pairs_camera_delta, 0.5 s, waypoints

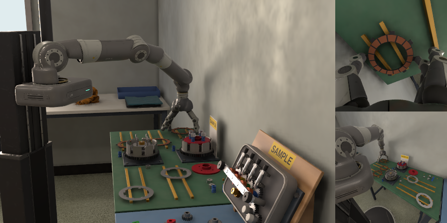R 81 95 2161, 0 98 22, -91 -9 40, 133, tips 0 -81 176, 30 103 173, 0 76 178, -30 103 173. Base. Camera 594, -1 -98 -22

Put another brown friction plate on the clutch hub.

position x=-20 y=-33 z=-49 rotation rx=+0.1 ry=+6.4 rz=+1.7 grip=-14 thumb thumb_x=+0 thumb_y=+6 thumb_z=+1 index index_x=+0 index_y=-5 index_z=+3 middle middle_x=+0 middle_y=-10 middle_z=+1 ring ring_x=+0 ring_y=-5 ring_z=+3
